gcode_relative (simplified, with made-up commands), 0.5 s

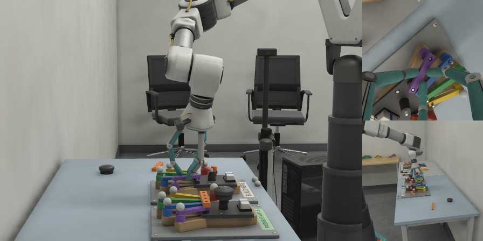R 567 -180 75, -11 -32 -94, -38 -86 34, 16, tips 0 -14 200, 12 7 199, -13 9 199. Base. Camera 1692 800 458, -74 -66 -16, -66 75 0

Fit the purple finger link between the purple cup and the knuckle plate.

G91 G1 X0.5 Y0.0 Z-7.9 A0.0 B0.0 C0.0 S17.9
M100 (thumb) 0.0 -3.5 0.9
M100 (index) 0.8 1.4 0.1
M100 (middle) -1.0 1.1 0.1
